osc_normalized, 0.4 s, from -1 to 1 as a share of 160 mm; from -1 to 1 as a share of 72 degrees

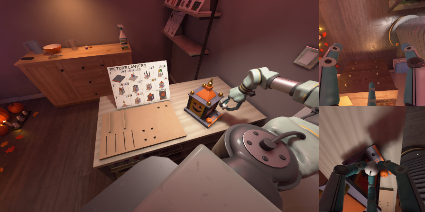R 202 -694 127, 24 0 -97, -44 89 -11, 31, tips 0 -23 146, 20 12 147, -21 11 146. L 308 502 277, 0 0 -100, 0 -100 0, 142, tips 0 82 147, 71 -41 147, -71 -41 147. Base. Head -40 46. Camera 84 -53 643, 53 -45 -72, -65 -76 0

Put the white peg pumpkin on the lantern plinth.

[0.051, -0.005, -0.158, 0.005, -0.002, 0.011, 0.77, 0.000, 0.000, 0.000, 0.000, 0.000, 0.000, 0.000, 0.000, 0.000, 0.000, 0.000, 0.000, 0.000, 0.000, 0.000, -1.00, 0.000, 0.000, 0.000, 0.000, 0.000, 0.000, 0.000, 0.000, 0.000, 0.000, 0.000, 0.000, 0.000, 0.000]
